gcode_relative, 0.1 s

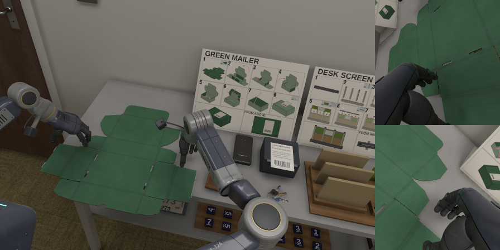R 601 -234 809, -20 8 -98, 98 6 -19, 55, tips 15 13 125, 21 82 126, 4 83 125, -12 84 122, -27 83 111. L 604 161 805, 11 21 -97, -29 94 17, 96, tips 15 9 124, 21 -102 125, 4 -102 125, -12 -103 122, -28 -100 105. Base. Camera -58 -279 1568, 73 4 -68, 12 -99 6

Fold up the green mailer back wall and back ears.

T1 G91 G1 X5.3 Y-0.3 Z0.4 A3.7 B0.2 C-1.5 S48.9
T1 M100 (ring) 0.0 -1.1 0.0
T1 M100 (little) 0.1 -2.9 -0.2
T2 G91 G1 X-5.3 Y-12.7 Z-0.6 A-0.8 B0.0 C-3.2 S95.8
T2 M100 (thumb) -0.1 1.3 -0.3
